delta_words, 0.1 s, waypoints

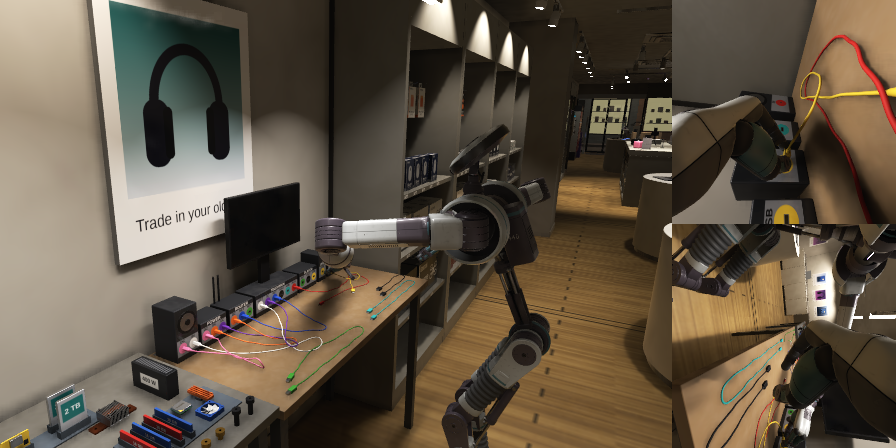R 423 697 2186, -75 66 -8, 0 -11 -99, 16, tips 21 33 153, 23 84 155, 9 54 92. L -27 778 2203, -60 64 48, -46 21 -86, 1, tips 18 -42 153, 24 -72 155, 9 -56 79. Base. Camera 835, 0 24 97, 100 -1 0

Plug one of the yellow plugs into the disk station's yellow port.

R left 1 tipaway 0 open 1t500500500i500500500m500500500 L left 2 down 1 away 1 tipnear 1 close 1t504480494i503520493 B500500500
